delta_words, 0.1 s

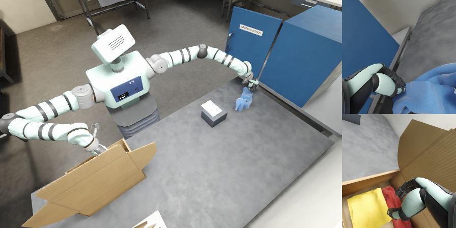R -349 748 328, -13 99 11, 82 17 -54, 35, tips 13 16 104, 18 63 105, 3 64 105. L 494 884 852, -3 100 -4, -100 -3 1, 0, tips 12 -37 104, 18 -44 105, 3 -41 105. Base. Camera 925, -6 79 61, 100 7 0

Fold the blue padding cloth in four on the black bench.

R right 0 open 1t500499500i500500500m500500500 L right 1 open 1t500502500i500499499m500496500 B500500500
